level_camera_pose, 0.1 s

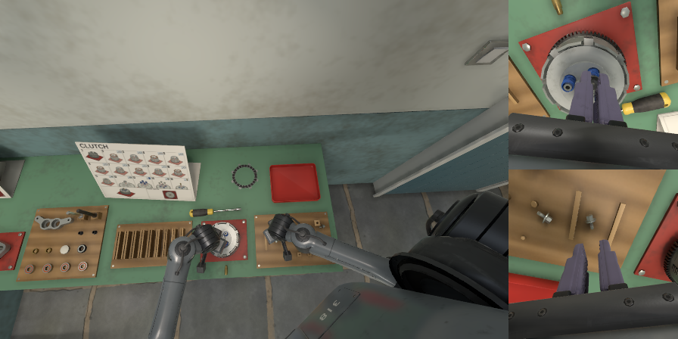R 84 943 91, 0 100 0, -88 0 -47, 18. L -148 929 56, -1 100 0, -90 -1 43, 9. Base. Head -39 69. Camera 1803, 0 93 36, 100 0 0
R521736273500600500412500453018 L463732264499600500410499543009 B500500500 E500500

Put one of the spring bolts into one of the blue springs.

L463732264499600500410499543024
